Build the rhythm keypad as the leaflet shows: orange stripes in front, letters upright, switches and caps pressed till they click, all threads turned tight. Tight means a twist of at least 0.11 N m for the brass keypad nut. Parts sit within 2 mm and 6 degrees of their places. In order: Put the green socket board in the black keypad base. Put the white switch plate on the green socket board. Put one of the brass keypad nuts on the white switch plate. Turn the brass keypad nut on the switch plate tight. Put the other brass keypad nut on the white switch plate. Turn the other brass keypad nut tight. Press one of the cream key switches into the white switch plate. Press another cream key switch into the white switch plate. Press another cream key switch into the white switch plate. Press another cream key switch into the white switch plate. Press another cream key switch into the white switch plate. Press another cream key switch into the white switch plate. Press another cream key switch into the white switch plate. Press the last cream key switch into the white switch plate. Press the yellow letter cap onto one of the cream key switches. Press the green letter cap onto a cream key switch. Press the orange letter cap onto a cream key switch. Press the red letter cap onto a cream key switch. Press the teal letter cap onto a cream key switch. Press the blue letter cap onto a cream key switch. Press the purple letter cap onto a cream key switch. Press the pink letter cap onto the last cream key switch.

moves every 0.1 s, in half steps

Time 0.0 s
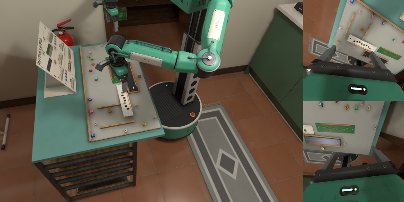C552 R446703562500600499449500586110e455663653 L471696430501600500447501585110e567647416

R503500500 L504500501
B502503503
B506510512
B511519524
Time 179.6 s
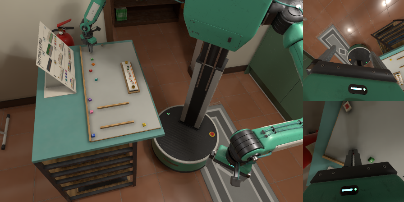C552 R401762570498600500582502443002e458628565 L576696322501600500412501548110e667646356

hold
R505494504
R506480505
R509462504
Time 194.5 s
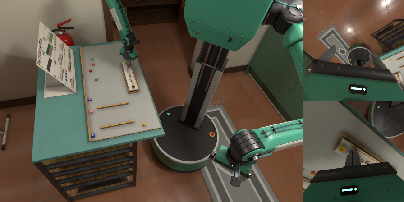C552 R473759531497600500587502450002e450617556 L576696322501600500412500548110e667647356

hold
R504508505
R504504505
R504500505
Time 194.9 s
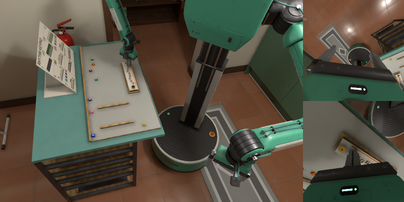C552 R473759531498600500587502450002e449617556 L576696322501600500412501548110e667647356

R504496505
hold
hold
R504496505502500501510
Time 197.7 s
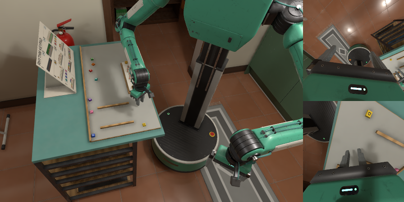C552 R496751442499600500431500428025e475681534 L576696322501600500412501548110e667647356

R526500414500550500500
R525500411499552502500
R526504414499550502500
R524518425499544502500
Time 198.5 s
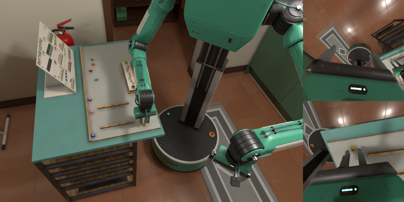C552 R503759416500600500404500473025e495697509 L576696322501600500412501548110e667647356

R503506502
hold
hold
hold
hold
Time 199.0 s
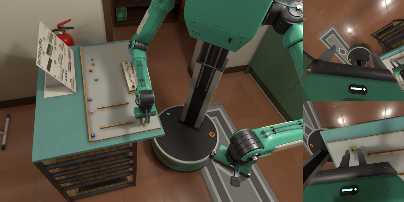C552 R503760416500600500404500472025e495697509 L576696322501600500412501548110e667647356

R503502502
R502502501
R502502501
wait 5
R504514501
R506528502
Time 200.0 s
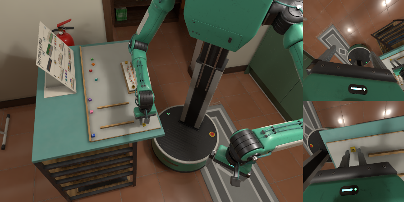C552 R503761416500600500404500472025e495698509 L576696322501600500412501548110e667647356

R506530502503500500500
R503524502503500500497
R502512501
R502504501499500502497
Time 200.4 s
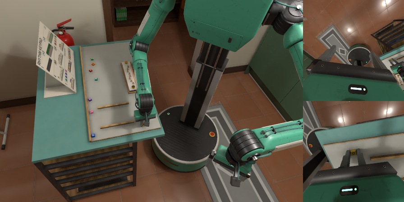C552 R503766416500600501404501472022e496698509 L576696322501600500412501548110e667647356

hold
R503502502500500500497
hold
R503500500500500500497
hold
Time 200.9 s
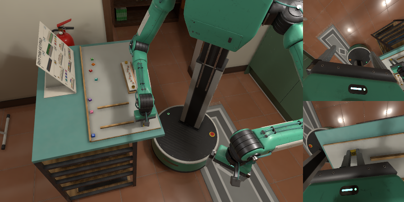C552 R503766416500600501404500472017e496698509 L576696322501600500412501548110e667647356

R503498502
R503484502
R501464506
R496440525
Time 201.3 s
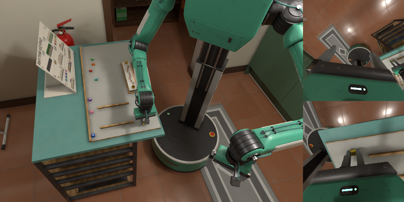C552 R503760417500600501404500473017e495698510 L576696322501600500412501548110e667647356

R490430550
R478452581
R472484607
R467500619
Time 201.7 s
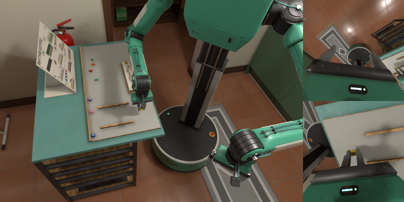C552 R497751436500600501404500472017e488692526 L576696322501600500412501548110e667647356

R467502619500502500500
R467502616
R469502617
R469502617
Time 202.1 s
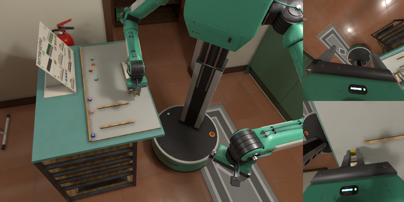C552 R489751462500600500404500473017e482677551 L576696322501600500412501548110e667647356

R469502617
R469502617
R469502617500502500500
R469504613
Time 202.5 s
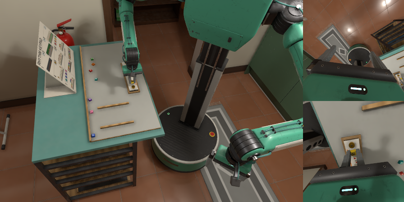C552 R482751485500600500403500474017e475654569 L576695322501600500412501548110e667647356

R472508602e474416531
R481516574e486454515
R493522542
R499514517
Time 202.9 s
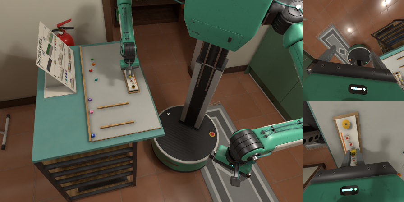C552 R477755502500600500403500474017e473641575 L576696322501600500412501548110e667647356

R504506505
hold
hold
R503500502
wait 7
R506500502
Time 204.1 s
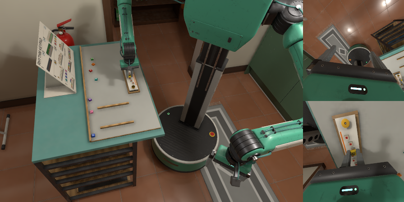C552 R477755502499600500403500474017e473641575 L576696322501600500412501548110e667647356

hold
hold
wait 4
R505506504498502509490
R503512502497502518500
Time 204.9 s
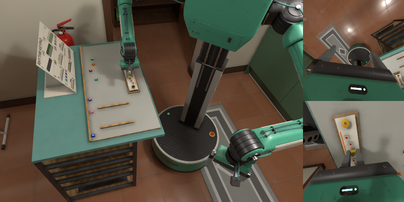C552 R477756502497600500403497475017e474642576 L576696322501600500412501548110e667647356

R505512504
R505510504
R503510502
R503510500
